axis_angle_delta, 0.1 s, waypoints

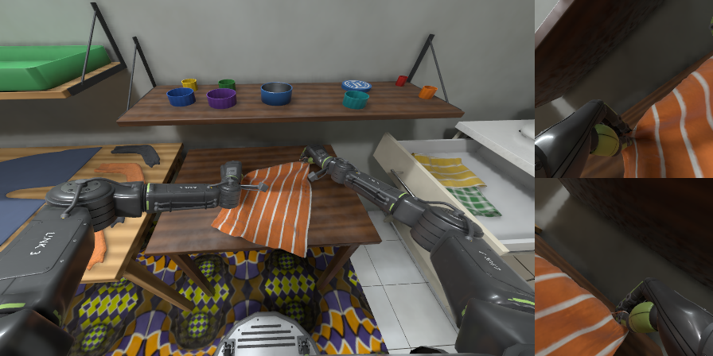R 722 -189 830, 60 23 -77, 71 29 64, 0, tips 15 41 125, 22 52 126, 4 51 126, -13 47 121, -27 49 109. L 619 96 828, 52 4 -86, -85 -7 -52, 0, tips 15 -39 125, 22 -52 126, 4 -49 125, -13 -47 122, -28 -49 110. Base. Head -2 45. Camera 98 -3 1334, 71 -2 -71, -3 -100 0

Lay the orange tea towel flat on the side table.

right position: 0.2 0.0 -0.2; rotation: 0.26 0.97 0.05 0.5; thumb: 0.4 3.5 -1.8; index: -0.3 -2.1 -1.0; middle: 0.1 -1.0 -0.5; ring: 0.0 0.0 0.0; little: 0.0 0.1 0.0
left position: 0.1 0.0 -0.1; rotation: 0.42 0.91 0.00 0.4; thumb: 0.5 -3.5 -1.8; index: -0.3 2.2 -1.0; middle: 0.1 0.9 -0.5; ring: 0.0 -0.1 0.0; little: 0.0 0.0 0.0
base: 1.4 0.0 0.0
head: 0.0 -0.2
